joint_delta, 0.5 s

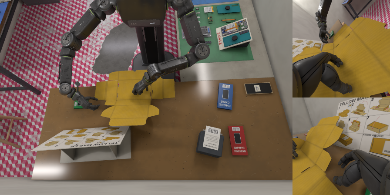R joints 59 53 -69 56 135 -61 -27, 578 -297 31, -26 66 -71, 93 37 1, 32, tips 13 17 105, 20 62 105, 5 62 105, -8 34 56, -18 33 51. L joints 55 27 -70 101 58 -59 -9, 492 -21 15, 14 3 -99, -29 96 -2, 60, tips 12 -3 105, 19 -75 105, 6 -76 105, -8 -34 55, -18 -33 50. Torso joints 657. Base. Camera 966 147 1089, -37 -12 -92, -5 99 -11

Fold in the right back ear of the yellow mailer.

R504492498489499498499501t500500500i499500501m500499500l499500500 L494500497489501509491501t501500500i501498500m500500500r500500500l500500500 T499 B500500500
